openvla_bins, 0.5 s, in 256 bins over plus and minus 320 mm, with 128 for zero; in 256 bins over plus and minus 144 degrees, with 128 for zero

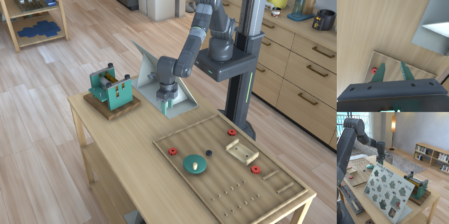R -5 -16 1490, 0 77 63, 50 -55 67, 43. Base. Camera 1073, 0 -78 -63

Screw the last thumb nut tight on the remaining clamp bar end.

169 159 110 128 105 109 100 128 128 128
